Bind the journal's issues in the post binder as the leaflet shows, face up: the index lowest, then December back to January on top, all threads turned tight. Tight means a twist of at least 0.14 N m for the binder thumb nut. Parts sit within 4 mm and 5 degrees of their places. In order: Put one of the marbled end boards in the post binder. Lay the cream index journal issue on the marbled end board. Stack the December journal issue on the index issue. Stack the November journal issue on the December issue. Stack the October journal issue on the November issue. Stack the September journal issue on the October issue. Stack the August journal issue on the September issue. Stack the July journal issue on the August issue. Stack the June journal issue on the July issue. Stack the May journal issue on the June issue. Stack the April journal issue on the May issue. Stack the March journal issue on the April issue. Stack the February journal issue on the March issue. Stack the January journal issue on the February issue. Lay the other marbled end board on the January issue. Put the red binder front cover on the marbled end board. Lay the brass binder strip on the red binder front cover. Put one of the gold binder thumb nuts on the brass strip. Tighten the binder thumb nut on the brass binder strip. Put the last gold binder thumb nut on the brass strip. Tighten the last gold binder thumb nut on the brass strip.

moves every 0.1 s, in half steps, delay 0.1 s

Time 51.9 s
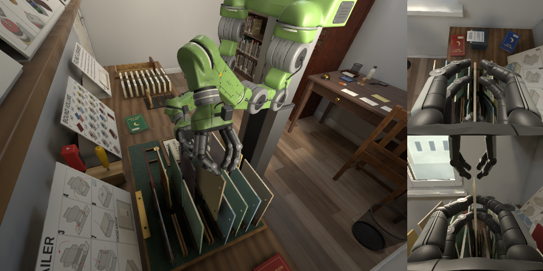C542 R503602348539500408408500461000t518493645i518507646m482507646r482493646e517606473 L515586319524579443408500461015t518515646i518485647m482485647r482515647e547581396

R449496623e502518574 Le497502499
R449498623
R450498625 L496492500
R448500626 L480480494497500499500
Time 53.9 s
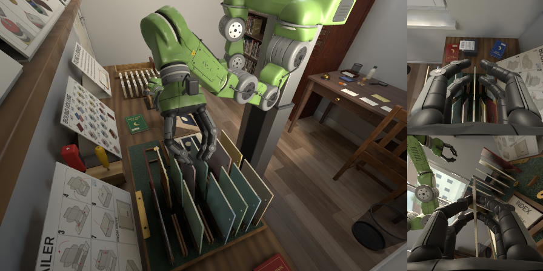C542 R465627436539500408462591484000t518492645i518507646m482507646r482493646e515613510 L500571313526574438408500461014t518515646i518485647m482485647r482515647e534568390

R502570499520500452500
R502552499515500465500i500468479r500533479
R503532501511500480500
hold
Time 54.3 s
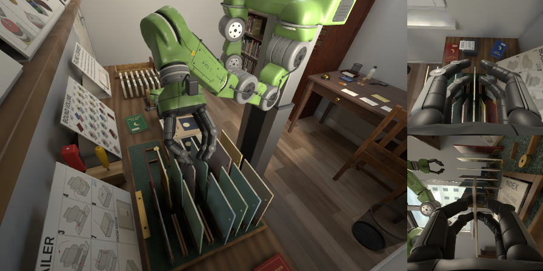C542 R465642436540499408496600497000t518492645i518507646m482507646r482493646e510614509 L500571313526574438408500461014t518515646i518485647m482485647r482515647e534568390

hold
R501498502500500500500
hold
hold
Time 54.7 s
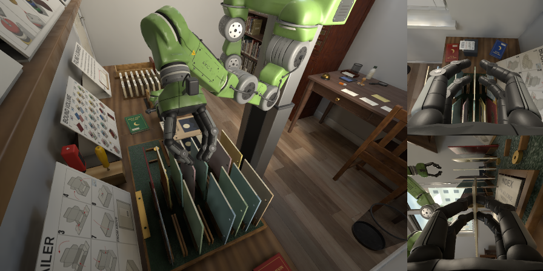C542 R465644436540500408500600500000t518492645i518507646m482507646r482493646e510614509 L500571313526574438408500461014t518515646i518485647m482485647r482515647e534568390

R503498501
Re504512500
R509498485
R516498467502500499500
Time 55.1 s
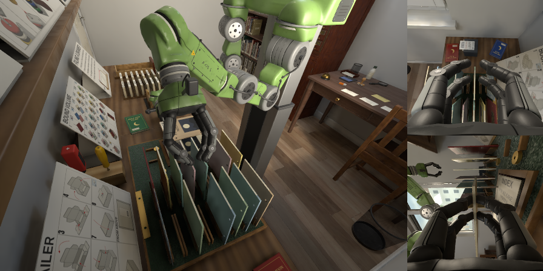C542 R465644436540500408500600500000t518492645i518507646m482507646r482493646e510615509 L500571313526574438408500461014t518515646i518485647m482485647r482515647e534568390

R519496459
R518500461502500499500
R510506474502500499500
R504512489
